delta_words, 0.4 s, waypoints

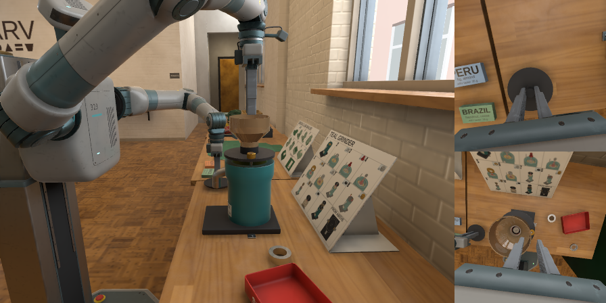R 66 73 771, 0 100 -1, -1 -1 -100, 34. L -49 410 1150, 0 100 0, 0 0 -100, 22. Base. Camera 449, 0 24 97, 100 2 0

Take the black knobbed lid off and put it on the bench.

R down 1 near 2 L up 2 near 1 tipaway 0 close 8 B500500500
